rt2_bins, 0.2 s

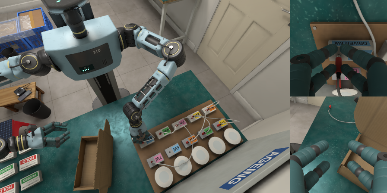R 364 -240 172, -3 87 -49, 97 14 18, 28, tips 19 -22 131, 19 22 131, -19 22 131, -19 -22 131. L 526 73 58, 38 0 -92, 0 100 0, 2, tips 19 9 131, 19 -9 131, -19 -11 131, -19 11 132. Base. Camera 659 18 816, -41 22 -88, 44 90 2

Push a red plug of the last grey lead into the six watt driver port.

0 128 128 128 128 128 128 191 128 128 128 128 128 128 128 128 128 128 128 128 128 128 125 128 128 128 251 128 128 128 128 128 128 128 129 128 128 128 128 128 128 128
